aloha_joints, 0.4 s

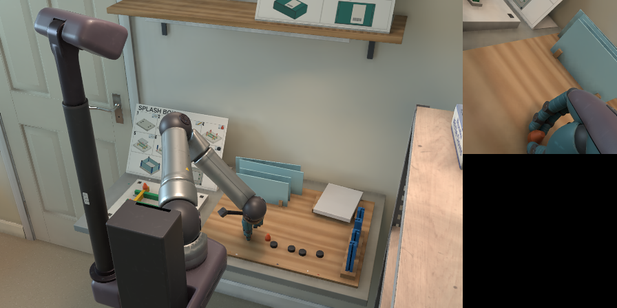R joints -26 75 -49 119 -45 -67 48, 466 -53 27, 0 0 -100, 94 34 0, 13, tips 15 32 124, 24 59 126, 6 61 125, -9 40 58, -21 39 53. Torso joints 787. Base. Camera -816 -474 1202, 80 30 -53, 35 -94 -1
[-0.456, 1.305, -0.849, 2.084, -0.790, -1.167, 0.840, 0.13, 0.015, 0.032, 0.124, 0.024, 0.059, 0.126, 0.006, 0.061, 0.125, -0.009, 0.040, 0.058, -0.021, 0.039, 0.053, 0.787, 0.000, 0.000, 0.000]

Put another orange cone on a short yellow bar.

[-0.576, 1.223, -0.873, 2.080, -0.867, -1.116, 0.893, 0.00, 0.016, 0.042, 0.121, 0.023, 0.053, 0.124, 0.006, 0.056, 0.123, -0.010, 0.042, 0.056, -0.021, 0.040, 0.051, 0.786, 0.000, 0.000, 0.000]
